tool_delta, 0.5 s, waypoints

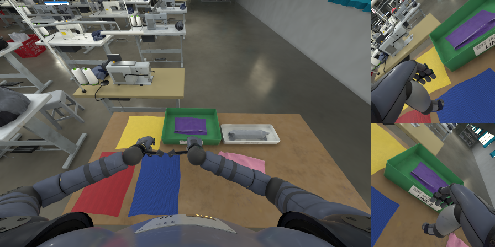R 27 641 318, 0 100 9, -1 -9 100, 51, tips 15 14 124, 21 80 125, 4 80 125, -12 81 122, -27 83 110. L -191 642 317, 0 100 8, 1 8 -100, 52, tips 15 -13 124, 21 -80 125, 4 -80 125, -12 -81 121, -27 -83 110. Base. Head 0 52. Camera 785, 0 79 61, 100 0 0

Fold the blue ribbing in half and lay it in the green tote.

R572385554505500500501t500500500i500500500m500499500r500499500l500499500 L429616554496500500501t500500500i500501500m500500500r500501500l500501500 B500500500
